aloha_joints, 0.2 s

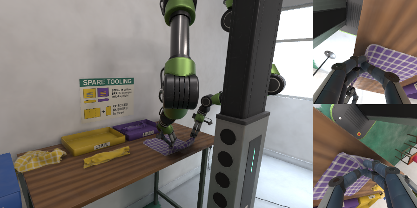R joints -9 -40 115 -3 -50 -117, 222 -128 924, -4 53 -85, -69 60 41, 0, tips 0 -2 141, 12 5 144, -12 2 143. L joints -43 -40 112 -28 -37 -99, 224 73 920, 0 -41 -91, 98 19 -8, 0, tips 0 -1 141, 12 -5 147, -12 0 145. Torso joints 839. Base. Camera -430 777 1344, 73 -66 -21, -66 -75 4
[-0.750, -0.698, 1.960, -0.491, -0.654, -1.732, 0.00, 0.000, -0.001, 0.141, 0.012, -0.005, 0.147, -0.012, 0.000, 0.145, -0.158, -0.704, 2.001, -0.054, -0.879, -2.034, 0.00, 0.000, -0.002, 0.141, 0.012, 0.005, 0.144, -0.012, 0.002, 0.143, 0.839, 0.000, 0.000, 0.000]

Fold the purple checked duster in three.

[-0.713, -0.680, 1.956, -0.450, -0.658, -1.804, 0.00, 0.000, -0.017, 0.131, 0.012, 0.015, 0.136, -0.012, 0.015, 0.136, -0.182, -0.687, 1.998, -0.088, -0.885, -2.019, 0.00, 0.000, 0.014, 0.132, 0.012, -0.009, 0.137, -0.012, -0.010, 0.137, 0.839, 0.000, 0.000, 0.000]
